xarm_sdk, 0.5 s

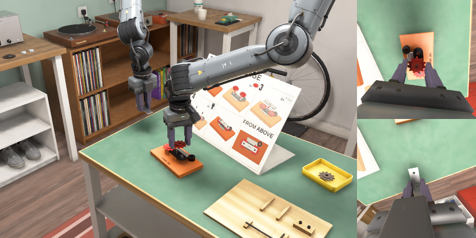R 345 -244 945, 0 0 -100, 100 10 0, 21. L 336 3 921, 0 0 -100, 98 -19 0, 45. Base. Camera 830 819 1539, -45 -75 -49, -86 51 0
right.set_servo_cartesian([345.0, -243.6, 945.1, 179.9, 0.0, 95.6])
right.set_gripper_position(194)
left.set_servo_cartesian([336.3, 3.2, 921.5, -180.0, -0.1, 79.2])
left.set_gripper_position(408)
base.move(0.0, 0.0, 0.0)

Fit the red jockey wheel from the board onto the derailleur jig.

right.set_servo_cartesian([344.9, -243.3, 945.1, 179.8, 0.1, 95.5])
right.set_gripper_position(0)
left.set_servo_cartesian([339.5, 24.9, 900.2, -179.8, 0.0, 84.7])
left.set_gripper_position(317)
base.move(-0.1, 0.1, 0.0)
